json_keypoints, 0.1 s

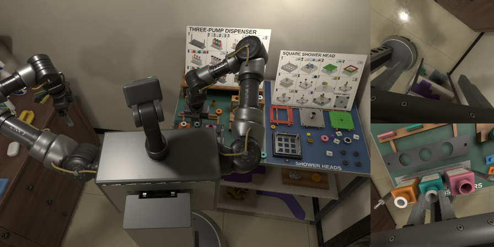R 409 -122 1002, 0 1 -100, -17 -99 -1, 25. L 380 420 1166, 0 0 -100, 99 16 0, 110. Base. Camera -353 -112 2057, 59 4 -81, -1 -100 -6
{"right": {"points": [409.3, -122.2, 1122.0, 413.1, -99.4, 1002.1, 405.4, -143.8, 1001.8]}, "left": {"points": [379.8, 420.1, 1286.3, 444.2, 430.4, 1166.4, 315.8, 410.1, 1166.2]}, "base": [0.0, 0.0, 0.000]}

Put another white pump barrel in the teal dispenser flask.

{"right": {"points": [409.4, -122.2, 1122.1, 414.1, -93.9, 1002.3, 404.5, -149.2, 1002.0]}, "left": {"points": [380.0, 419.9, 1286.4, 444.3, 430.2, 1166.5, 315.9, 410.0, 1166.3]}}
